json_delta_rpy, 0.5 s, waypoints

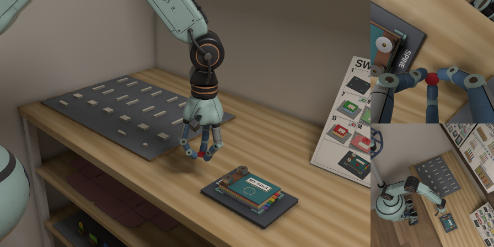R 382 -306 75, 0 0 -100, -1 100 0, 18, tips 0 -17 147, 14 9 146, -15 9 146. Base. Camera -264 -878 580, 64 62 -44, 70 -71 2

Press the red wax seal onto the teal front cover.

{"arm": {"position": {"x": 2.2, "y": -113.7, "z": -0.1}, "rotation": {"roll": -1.1, "pitch": 0.1, "yaw": -0.4}, "grip": 0.03, "thumb": {"thumb_x": 0.0, "thumb_y": 3.1, "thumb_z": -1.2}, "index": {"index_x": -3.0, "index_y": -1.5, "index_z": -1.2}, "middle": {"middle_x": 4.1, "middle_y": -2.7, "middle_z": -1.9}}}
